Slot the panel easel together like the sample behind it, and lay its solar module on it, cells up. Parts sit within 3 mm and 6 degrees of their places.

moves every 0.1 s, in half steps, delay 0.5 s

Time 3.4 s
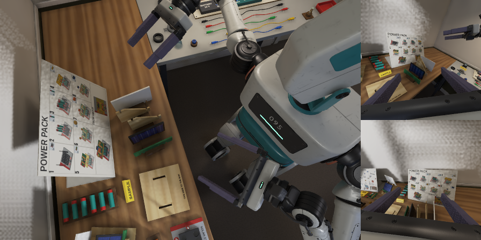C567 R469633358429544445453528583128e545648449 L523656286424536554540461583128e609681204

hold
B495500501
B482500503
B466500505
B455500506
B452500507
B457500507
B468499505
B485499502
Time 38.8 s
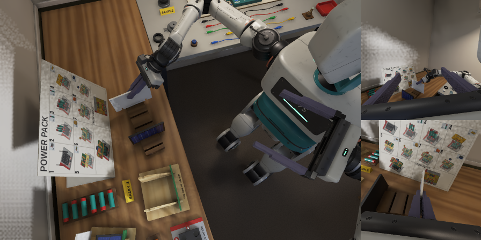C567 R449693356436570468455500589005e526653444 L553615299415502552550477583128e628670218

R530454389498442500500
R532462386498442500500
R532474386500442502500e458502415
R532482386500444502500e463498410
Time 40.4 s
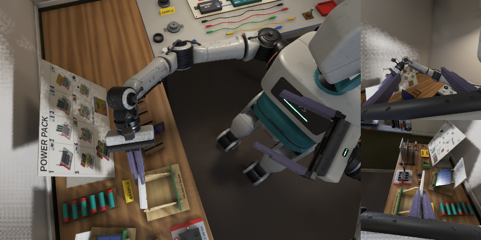C567 R473672264515570430402500480005e503652369 L553615299415502552550477583128e628670218

hold
hold
hold
R500502502
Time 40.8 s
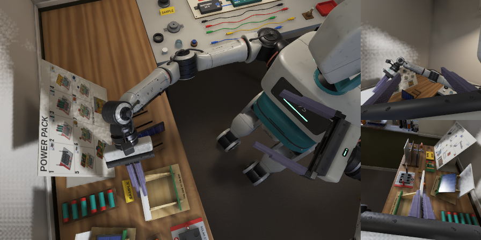C567 R474673260519570431403500474005e505650362 L553615299415502552550477583128e628670218

hold
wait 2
R500502500
R500506500
R498510498
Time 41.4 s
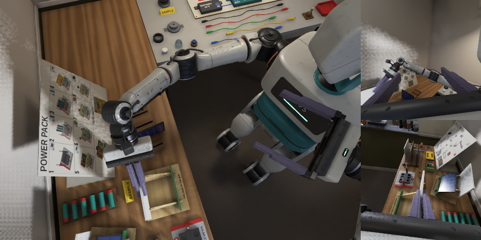C567 R474674260518570431403500474005e505651363 L553615299415502552550477583128e628670218

R498512498
R500512500
R500512500
R500512500
R500510500
R500510502
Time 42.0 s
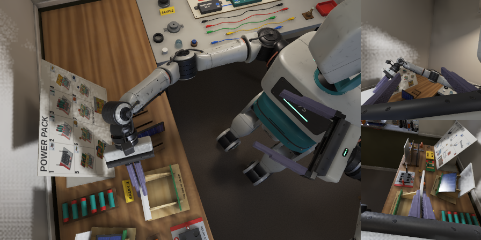C567 R473675260519570431403500474005e505652363 L553615299415502552550477583128e628670218

R500512502
R500512500
R500512500
R500512500
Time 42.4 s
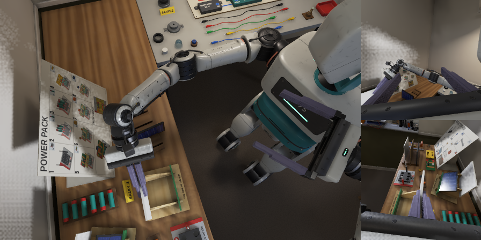C567 R474678260518570431403500474005e505653363 L553615299415502552550477583128e628670218

R500512500
R500510500
R500510500
R500510500
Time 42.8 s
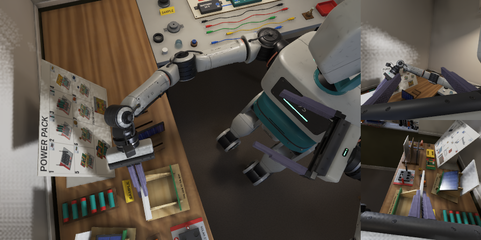C567 R474680260519570431403500474005e505655364 L553615299415502552550477583128e628670218

R500508500
hold
hold
R500502500500500500525
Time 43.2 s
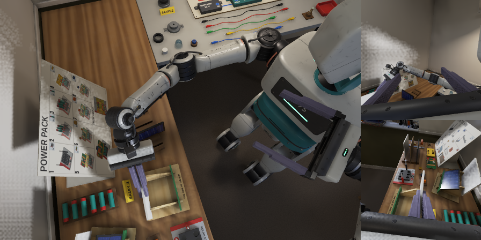C567 R474683260518570431403500474005e505656364 L553615299415502552550477583128e628670218

hold
hold
hold
hold
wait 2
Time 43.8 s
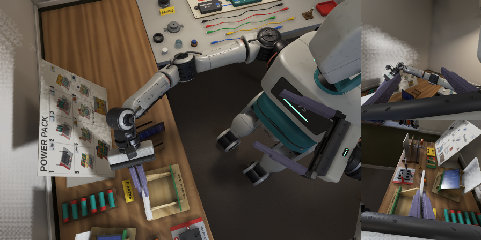C567 R474684260518570431403500474005e504656365 L553615299415502552550477583128e628670218

R500498500
hold
hold
R497488504
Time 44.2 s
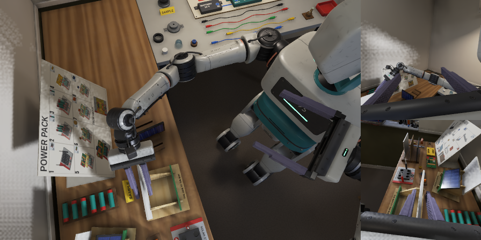C567 R474684260518570431403500474030e504657365 L553615299415502552550477583128e628670218

R496474511500502500500
R494452523500508500500
R489436537500516500500
R488436559504532501500
R490448579508546501500
R502472594508556499500
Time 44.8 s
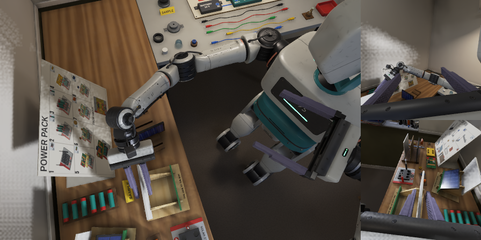C567 R473681261518570431403500475030e504655365 L553615299415502552550477583128e628670218

R517502600511562498500
R529526603513562496500
R535540604513562494500
R538550604512562492500
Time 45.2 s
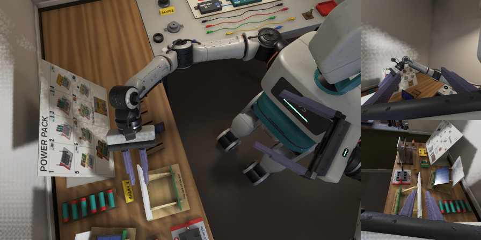C567 R471668273501572431400499498030e501651381 L553615299415502552550477583128e628670218

R541554603512560492500
R539560602512558490500
R535564600510556490500
R528564592510550490500
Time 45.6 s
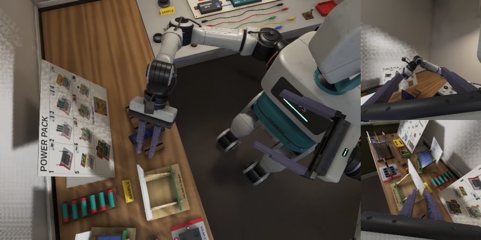C567 R476672296472577443410499543030e503650402 L553615299415502552550477583128e628670218

R523560579508542489500
R515548555506528491500
R506534534505514495500
R503518515
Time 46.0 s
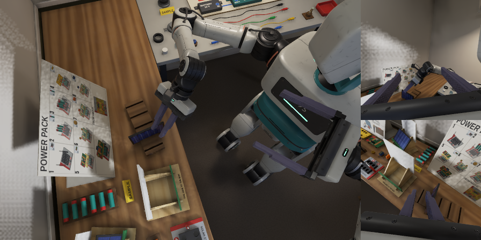C567 R484684318456582464437500578030e506651413 L553615299415502552550477583128e628670218

R501506504
hold
hold
R498512498
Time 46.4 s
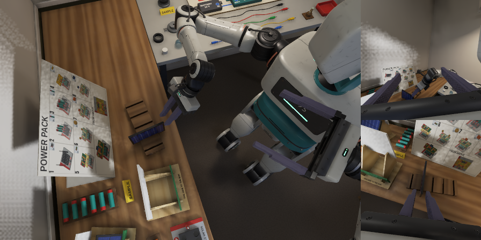C567 R487695331454586478456499590030e508654418 L553615299415502552550477583128e628670218

R498524498
R495544495
R493560495
R493564495e503516507
R492556497
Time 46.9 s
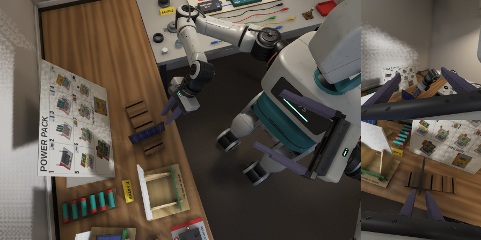C567 R487696331454586478456499590030e508654418 L553615299415502552550477583128e628670218

R494542497498500500500
R496528497498500500470
R498514500
R498506500
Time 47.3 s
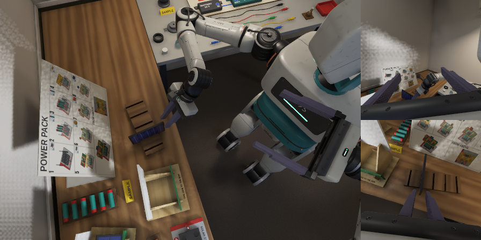C567 R486706330454586479456499590030e508658419 L553615299415502552550477583128e628670218

hold
hold
hold
hold
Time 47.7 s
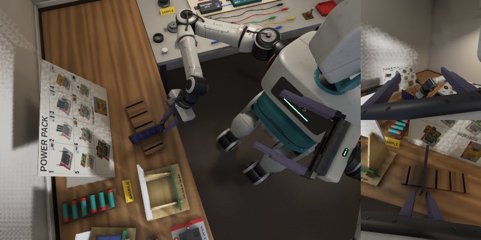C567 R485714330454586478456500590030e509660419 L553615299415502552550477583128e628670218

hold
R500490500
R502476500
R500454502498494500500
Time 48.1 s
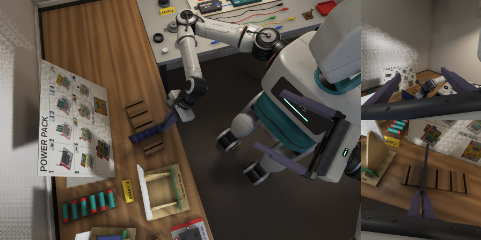C567 R485715330454586478456500590007e509660419 L553615299415502552550477583128e628670218

R502438500492486497500
R511432494482470489500
R519430487475454481500
R522434481472448477500
R525440476472446475500
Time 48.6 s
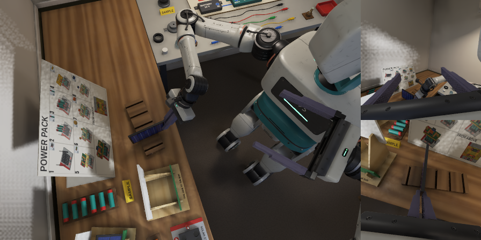C567 R485710330455586477455500589007e509658420 L553615299415502552550477583128e628670218

R525448472474446473500
R523452472479448470500
R524458468484446467500
R523462463486446467500
